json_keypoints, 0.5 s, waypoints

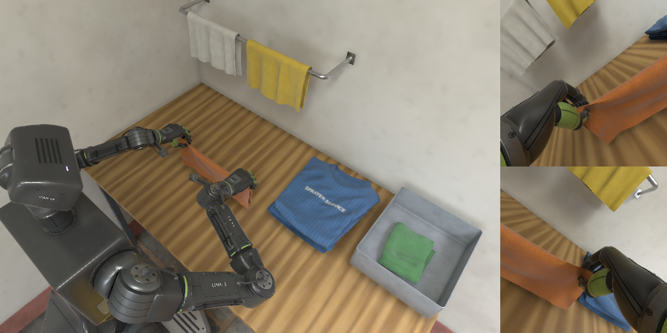R 545 -68 940, 40 2 -92, 92 2 40, 3, tips 16 43 121, 20 62 125, 5 61 124, -12 57 122, -28 60 109. L 545 245 938, 37 -2 -93, -93 3 -37, 2, tips 18 -45 121, 21 -62 125, 4 -62 125, -13 -57 122, -28 -59 109. Base. Camera 4 -577 1924, 48 43 -76, 66 -75 0
{"right": {"points": [497.2, -70.8, 1049.8, 534.3, -68.3, 935.2, 555.3, -67.8, 944.3], "thumb": [16.2, 43.4, 121.0], "index": [20.5, 61.8, 124.9], "middle": [4.5, 60.9, 124.4], "ring": [-12.4, 57.1, 121.8], "little": [-28.0, 59.9, 109.3]}, "left": {"points": [500.4, 247.5, 1049.5, 534.8, 245.6, 934.0, 555.2, 245.0, 942.2], "thumb": [18.4, -44.7, 121.1], "index": [21.2, -61.7, 125.3], "middle": [4.1, -61.8, 124.9], "ring": [-12.6, -56.9, 121.7], "little": [-27.6, -59.5, 109.4]}, "base": [0.0, 0.0, 0.000]}

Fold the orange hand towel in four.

{"right": {"points": [510.4, -66.2, 1060.6, 559.1, -62.9, 950.6, 576.7, -62.4, 960.2], "thumb": [17.2, 52.2, 117.3], "index": [20.5, 51.8, 121.9], "middle": [4.5, 56.9, 123.5], "ring": [-12.5, 57.8, 121.7], "little": [-28.0, 58.9, 109.3]}, "left": {"points": [512.7, 254.3, 1059.3, 558.7, 251.7, 948.1, 576.5, 251.1, 957.3], "thumb": [17.1, -53.0, 117.8], "index": [20.2, -50.7, 121.3], "middle": [4.1, -56.7, 123.3], "ring": [-12.6, -56.3, 121.7], "little": [-27.6, -58.5, 109.4]}, "base": [-0.1, -0.1, 0.000]}
